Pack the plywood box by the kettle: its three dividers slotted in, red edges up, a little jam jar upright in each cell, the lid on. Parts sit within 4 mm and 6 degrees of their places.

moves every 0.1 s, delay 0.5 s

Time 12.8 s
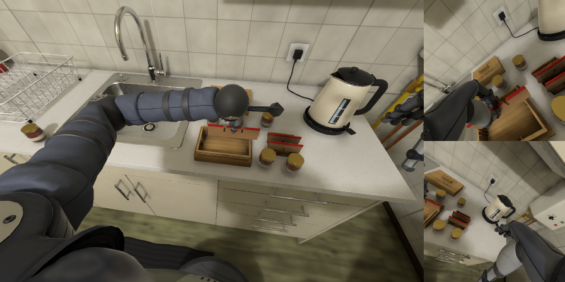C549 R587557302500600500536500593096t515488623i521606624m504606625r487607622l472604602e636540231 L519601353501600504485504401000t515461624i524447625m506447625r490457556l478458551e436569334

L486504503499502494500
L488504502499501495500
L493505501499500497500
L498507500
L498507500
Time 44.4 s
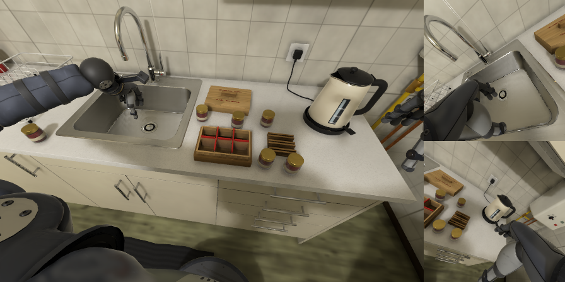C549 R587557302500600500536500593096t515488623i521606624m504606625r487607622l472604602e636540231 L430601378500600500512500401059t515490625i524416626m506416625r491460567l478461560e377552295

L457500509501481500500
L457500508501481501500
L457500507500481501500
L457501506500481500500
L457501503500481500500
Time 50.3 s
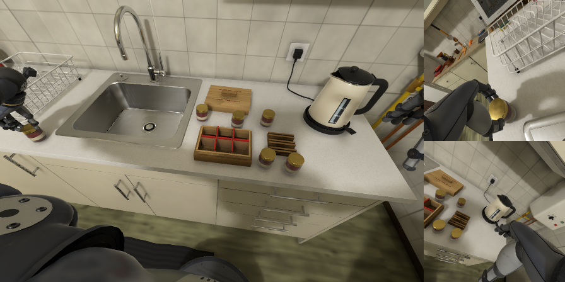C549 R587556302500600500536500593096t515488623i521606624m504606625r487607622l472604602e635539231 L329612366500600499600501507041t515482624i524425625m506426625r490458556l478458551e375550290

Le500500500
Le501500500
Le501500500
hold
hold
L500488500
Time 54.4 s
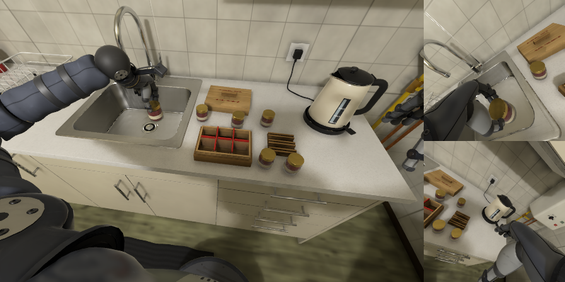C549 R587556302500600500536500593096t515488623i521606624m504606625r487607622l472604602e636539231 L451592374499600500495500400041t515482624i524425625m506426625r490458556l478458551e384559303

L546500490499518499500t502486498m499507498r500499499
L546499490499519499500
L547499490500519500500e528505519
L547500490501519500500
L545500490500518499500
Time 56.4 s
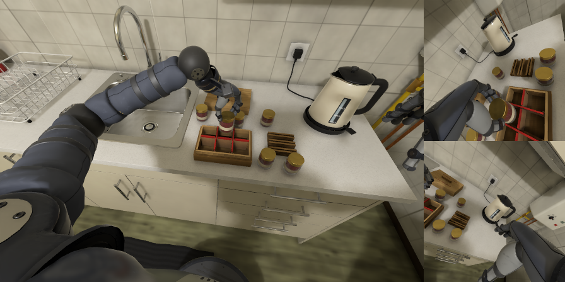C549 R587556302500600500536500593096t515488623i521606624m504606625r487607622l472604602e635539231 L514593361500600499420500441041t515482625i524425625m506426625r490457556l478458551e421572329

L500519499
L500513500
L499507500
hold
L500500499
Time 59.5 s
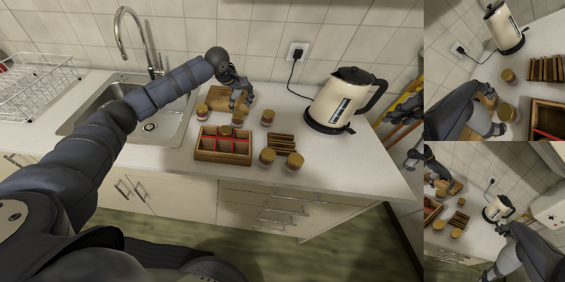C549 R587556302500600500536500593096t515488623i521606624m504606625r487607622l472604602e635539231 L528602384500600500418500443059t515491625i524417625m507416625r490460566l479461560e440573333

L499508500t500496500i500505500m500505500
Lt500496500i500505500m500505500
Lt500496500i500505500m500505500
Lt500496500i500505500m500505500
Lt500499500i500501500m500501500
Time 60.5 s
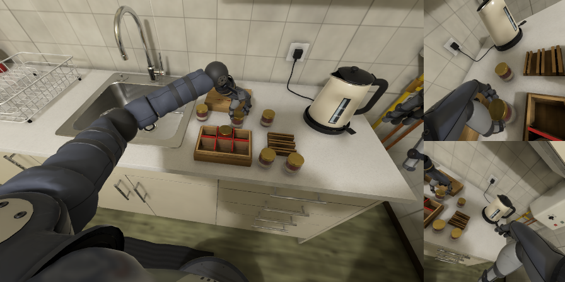C549 R587556302500600500536500593096t515488623i521606624m504606625r487607622l472604602e635539231 L528612384500600500417500444044t515485625i524426626m506426626r490460566l479461560e440578332

L501478500
L500468499r500500497l500500498
L500464498i499508499r500499497l500500498
L498463497
L494466493r500499498l500499498
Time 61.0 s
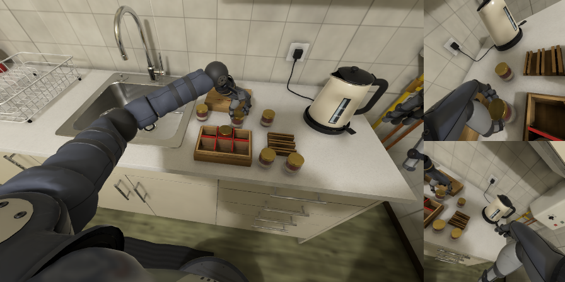C549 R587556302500600500536500593096t515488623i521606624m504606625r487607622l472604602e635539231 L528612384500600500417500444042t515483624i524426626m507426625r490460563l479461557e440578332

L485476483e480491499
L476487473500499500500e469497495
L469496466r499499499l500499499e461503490
L466501462500499499500e458505486
L466503461499499500500
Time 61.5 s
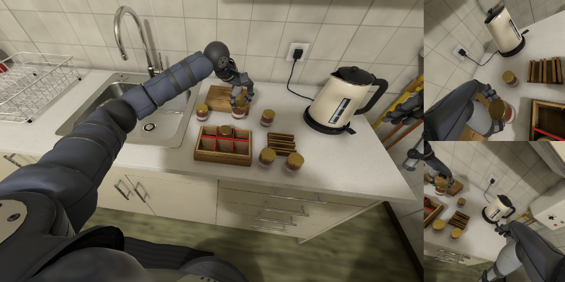C549 R587556302500600500536500593096t515488623i521606624m504606625r487607622l472604602e635539231 L528597383500600501417500444042t515483624i524426625m507427625r490459558l479460553e440571334

L467503461499498500500
L468503462
L470503465499499500500
L476503473
L483502481
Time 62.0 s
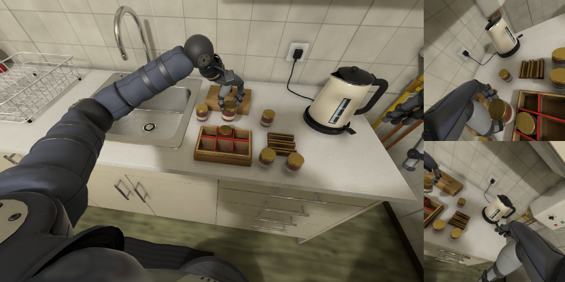C549 R587556302500600500536500593096t515488623i521606624m504606625r487607622l472604602e636539231 L513591367501600502418501443042t515483624i524426626m507427625r490458557l478459552e419571329

L492501490
L498500497
hold
L500499500
L500501500
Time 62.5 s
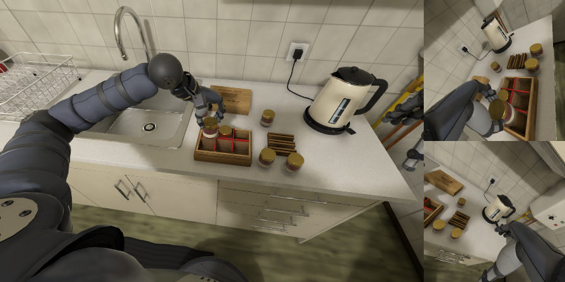C549 R587556302500600500536500593096t515488623i521606624m504606625r487607622l472604602e636539231 L499592351501600501419501441042t515483624i524426626m507427625r490458556l478459552e405570321

L500508500500499501500
L500516500499499501500
L501521500
L500523500
L500525500
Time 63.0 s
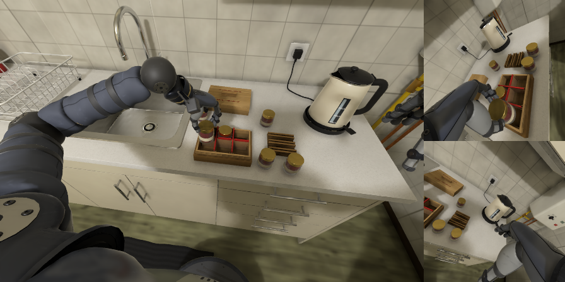C549 R587556302500600500536500593096t515488623i521606624m504606625r487607622l472604602e635539231 L497593348500600500419501441042t515483624i524426626m507427625r490458556l478459552e402570319

L499525500
L499520500
L500514499
L500507499
hold
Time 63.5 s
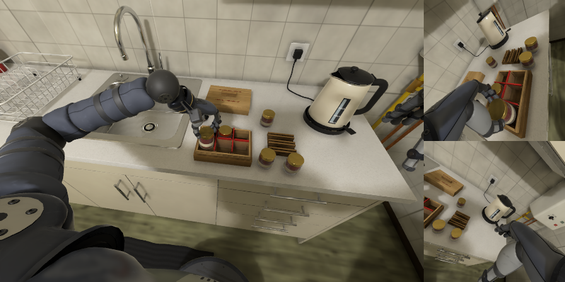C549 R587556302500600500536500593096t515488623i521606624m504606625r487607622l472604602e635539231 L497601348500600499420499440042t515483624i524426626m507427625r490458556l478459552e401573317

hold
hold
hold
L500499500t500486498m499506499r500499499
Lt500494499i500503499m500503499
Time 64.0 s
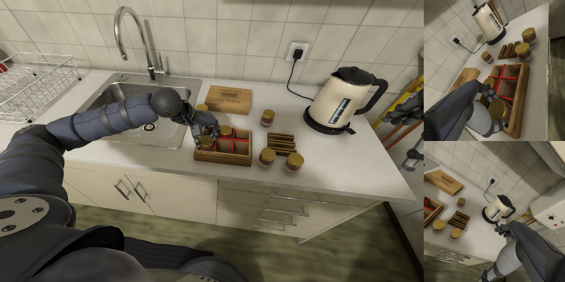C549 R587556302500600500536500593096t515488623i521606624m504606625r487607622l472604602e635539231 L497611348500600499420499440042t515483624i524426626m507427625r490458556l478459552e400576315

L500498500t500501500i500499500m501500500r500501500
L500496500t500502500i500498500m500498500r500501500
L500487500t500502500i500497500m500497500
L500478503t501500500i500499500m500499500
L498475517t500503500i500495500m500496500r500500502l500501501
L496478533t500505500i500492500m500492500r500499504l500501503
L494488545500501500500r500501505e507492509
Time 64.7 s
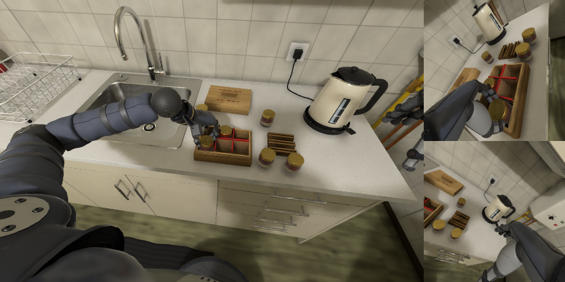C549 R587556302500600500536500593096t515488623i521606624m504606625r487607622l472604602e635539231 L497610348500600500420499440045t515485624i524425625m507425625r490458556l478459551e400576315

L493498551r500501503l501502503
L492503553500502500500r500502504l501501505
L492504552
L493504550501501500500r500501503
L493503547501501500500r500500502l500500502
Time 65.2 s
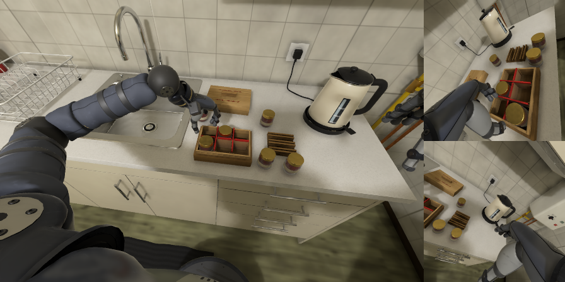C549 R587556302500600500536500593096t515488623i521606624m504606625r487607622l472604602e635539231 L495600361500600500419499441057t515489624i524417625m507417625r490458560l478460554e403572319

L494503537501501500500l500500501
L496502526r500499501
L498501513501500500500
hold
hold
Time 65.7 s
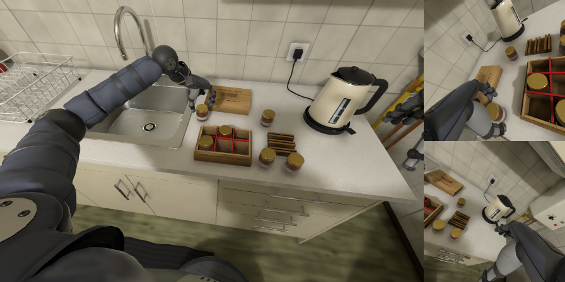C549 R587556302500600500536500593096t515488623i521606624m504606625r487607622l472604602e635539231 L492601386500600499418499443060t515491624i524416625m507416625r490461564l479461559e411572324

hold
L500508500
L501515500
L501517500
L500516500t500495500i500504500m500504500
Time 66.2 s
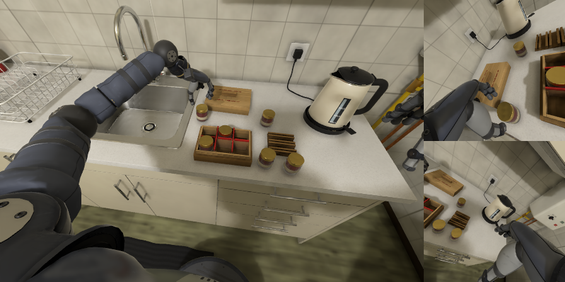C549 R587556302500600500536500593096t515488623i521606624m504606625r487607622l472604602e635539231 L490602395500600500417500444060t515491624i524416625m507416625r490460566l478461560e417571327

L500515499t500494500i500505500m500505500
L500513499i500505500m500505500
L500507500t500496500i500505500m500505500
L500502500t500496500i500505500m500505500
Lt500496500i500505500m500505500
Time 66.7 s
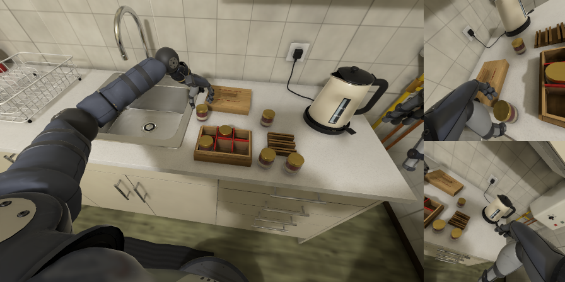C549 R587556302500600500536500593096t515488623i521606624m504606625r487607622l472604602e635539231 L491608395500600500417500444059t515490624i524416625m507416625r490460566l478461560e417573327

Lt500501500i500506500m500505500
Lt501497500i499502500m500501500
Lt501490499i499503499m499502499r500500498l500500498
Lt501483498i499504499m499504499r500500497l501500497
Li499506499r500500497
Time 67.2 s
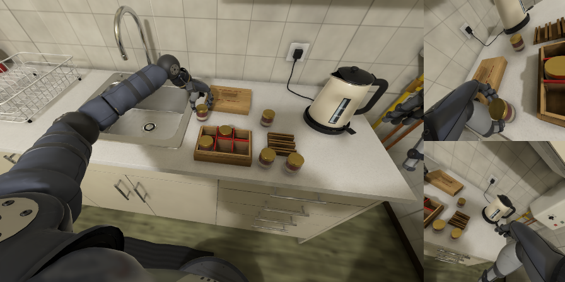C549 R587556302500600500536500593096t515488623i521606624m504606625r487607622l472604602e635539231 L491612395500600500417500444045t515483624i524424626m507424625r490460566l478461560e417576326

L500498500t501485497i499509498m500508498r500500497l501499497
L500490500r500500497
L500480500r500500497l500500498
L500470500i499508499r500500497l500500498
L500465499e500484505
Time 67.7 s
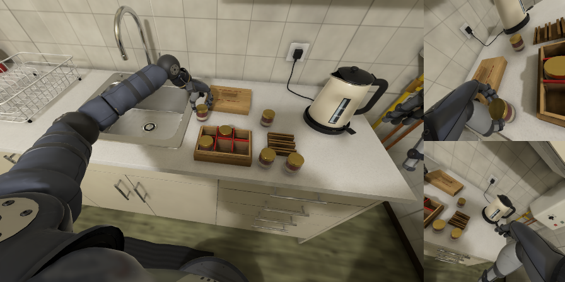C549 R587556302500600500536500593096t515488623i521606624m504606625r487607622l472604602e636539231 L491612395500600500417500444042t515482624i524425625m506425625r490460563l479461557e417576326

L501464497m500507498r500499497l500499498e500484505
L502467493e498486503
L505475482
L508484471500499500500t500485498r500499499l500499499
L510494461
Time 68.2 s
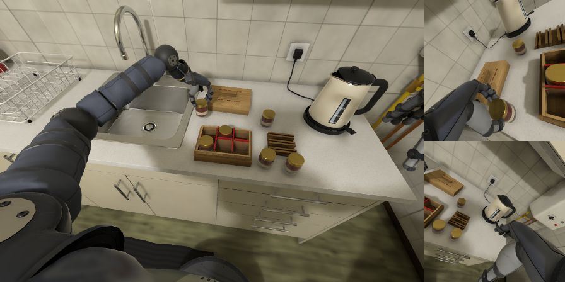C549 R587556302500600500536500593096t515488623i521606624m504606625r487607622l472604602e635539231 L491603395500600500417500443041t515482624i524425625m506426625r490460559l479460554e417573327

L511500455500498500500
L511504454t501485497r499499499
L511504458499498500500
L509503468
L506501478
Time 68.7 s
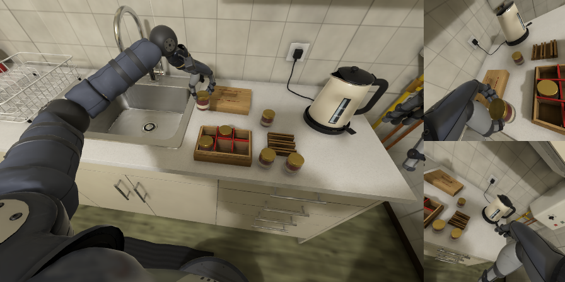C549 R587556302500600500536500593096t515488623i521606624m504606625r487607622l472604602e635539231 L494590383500600501418500443041t514482624i524426625m506426625r490458556l478459552e412567326

L503501489500500500500
L501500496
hold
hold
L500508500
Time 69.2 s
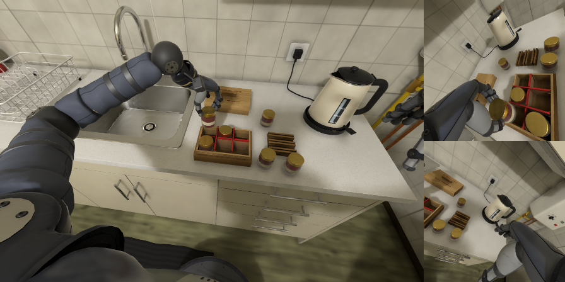C549 R587556302500600500536500593096t515488623i521606624m504606625r487607622l472604602e635539231 L499592365500600500420500440041t514482624i524426625m506426625r490458556l478458551e408569324

L500517500499500499500
L499522500
L499523501
L500525500
L500526500
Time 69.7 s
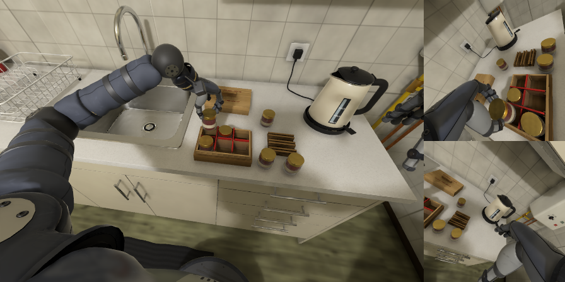C549 R587556302500600500536500593096t515488623i521606624m504606625r487607622l472604602e635539231 L499592363500600500420500440041t514482624i524426625m506426625r490458556l478458551e408569323

L500521499
L500514499
L500506499
L500502500
hold
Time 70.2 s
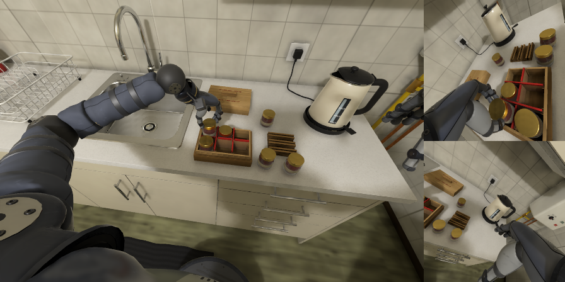C549 R587556302500600500536500593096t515488623i521606624m504606625r487607622l472604602e635539231 L499607363501600499420500440041t514482624i524426625m506426625r490458556l478458551e406575320

hold
Lt501489498i500506499m500505498
L500500500t500496500i500502500m500502500
L500499500t500501500i500499500m500499500
L500497500t500502500i500498500m500498500
L500488500t500503500i500496500m500497500
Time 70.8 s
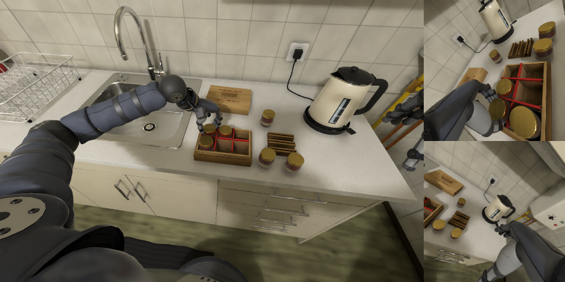C549 R587556302500600500536500593096t515488623i521606624m504606625r487607622l472604602e635539231 L499611363501600500420500440041t514482624i524426625m506426625r490458556l478458551e406576319

L503479501t500500499i499500500m500499500
L514474505t500504500i500496500m500495500r500501502l500501501e514490513
L526475510t501506500i500494500m500493500r500501504
L538485514t501505500l501502505
L545497517500501500500r500501506l500500504
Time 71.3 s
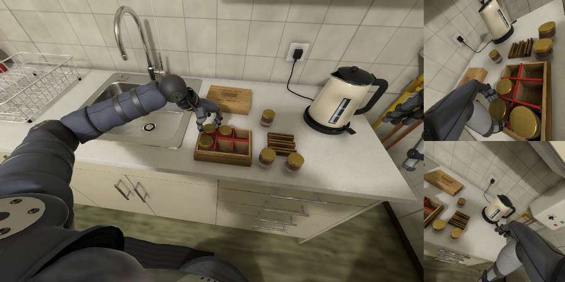C549 R587556302500600500536500593096t515488623i521606624m504606625r487607622l472604602e635539231 L499610363501600499420500440045t514484624i524424626m506424625r490458556l478458551e406576319

L547502518l500501503
L547503518501501500500r500501505l500500502
L547502518501501500500r500500502
L547502517501501500500r500500502l501500502
L547502518501501500500
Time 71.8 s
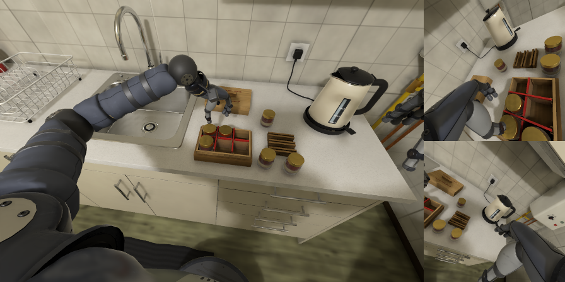C549 R587556302500600500536500593096t515488623i521606624m504606625r487607622l472604602e636539231 L509599367501600499420500440058t515490624i524417626m506417625r490459559l478460553e417573327

L547503518
L545503517501501499500l500500501
L541502516501501499500
L532501513
L522501509
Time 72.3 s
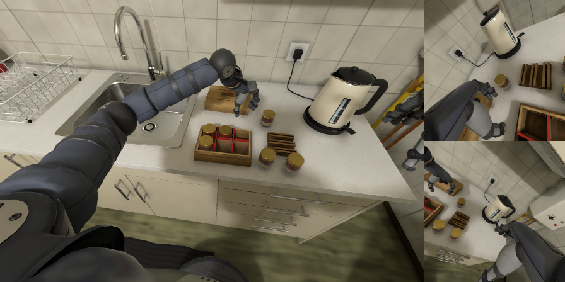C549 R587556302500600500536500593096t515488623i521606624m504606625r487607622l472604602e636539231 L534601376500600499418499442059t515490624i524417626m506416625r490460565l478460558e443573334

L511501505
hold
hold
hold
L499507500
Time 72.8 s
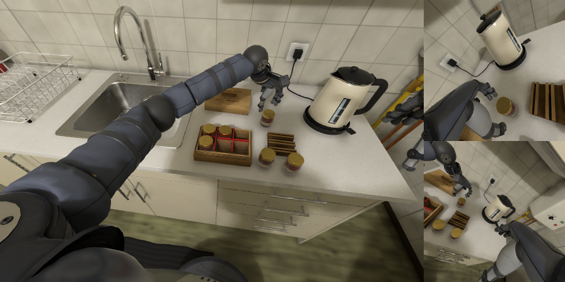C549 R587556302500600500536500593096t515488623i521606624m504606625r487607622l472604602e635539231 L557602385500600499417499444059t515490624i524417626m506416625r490460566l478460559e468568333

L499515500500501500500
L499518500
L500517500t500495500i500504500m500504500
L500515500t500494500i500505500m500505500
L500513499i500505500m500505500
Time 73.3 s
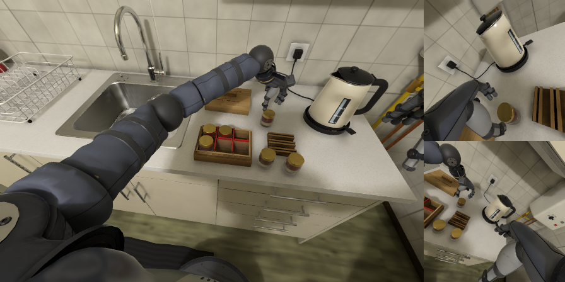C549 R587556302500600500536500593096t515488623i521606624m504606625r487607622l472604602e636539231 L560602386500600500417500444059t515490624i524417626m506416625r490460566l478460559e472567333

L500507499t500496500i500505500m500505500
L500502500t500496500i500505500m500505500
Li500505500m500505500
Lt500501500i500501500m500505500
Lt500497500i500502500m500501500
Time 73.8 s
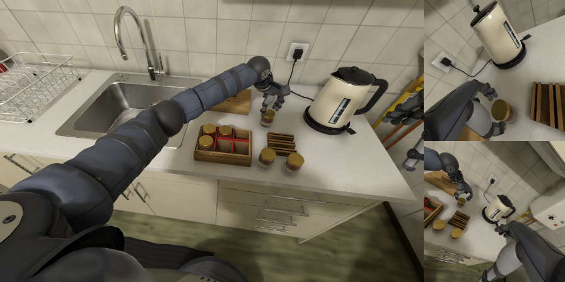C549 R587556302500600500536500593096t515488623i521606624m504606625r487607622l472604602e635539231 L559610386500600500417500444052t515487624i524420626m506419625r490460566l478460559e472571331

Lt500491499i499504499m500503499r500500498l501500499
Lt501485498i499507499m500505498r500500497l501500497
Lt501485498m500506498
L500498500t501485498i499508499m500507498r500500497l501500498
L500488500r500500497l501500498e498491503
L500476500i499509498l500500498
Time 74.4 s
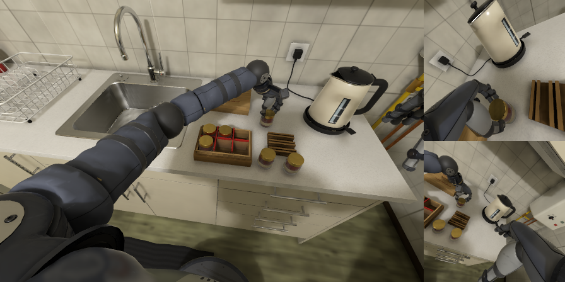C549 R587556302500600500536500593096t515488623i521606624m504606625r487607622l472604602e635539231 L559612386500600500417500444044t515484624i524425626m506426626r490460566l478460559e472572331

L499466500r500500497l500500498
L498463498
L495462495i499508499r500499497l500499498
L490466491
L479478482500499500500
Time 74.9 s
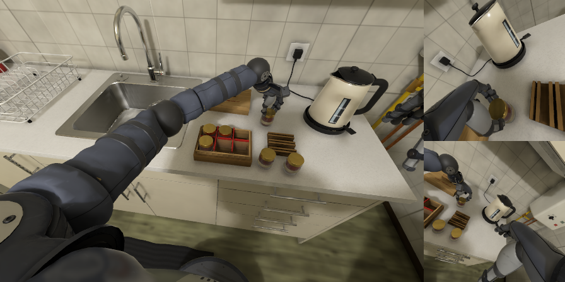C549 R587556302500600500536500593096t515488623i521606624m504606625r487607622l472604602e635539230 L559609386500600500417500444041t515482624i524425626m506426625r490460561l479460555e471571331

L468490472500498500500r500499499l500499498
L461500466
L459503464499499500500e451513499
L460504465499498501500r500499499e453509497
L463504467
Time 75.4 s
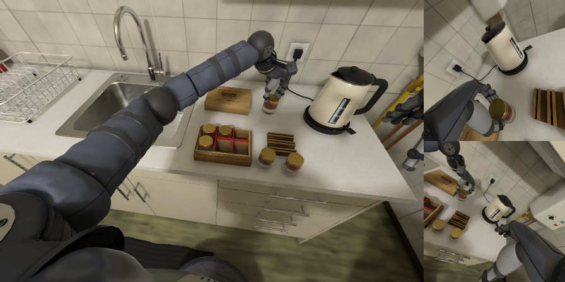C549 R587556302500600500536500593096t515488623i521606624m504606625r487607622l472604602e635539231 L556591383501600500417501444041t515482624i524426626m506426625r490459558l478459552e468564334

L470504473499499501500
L479502481499499500500
L489501490
hold
hold
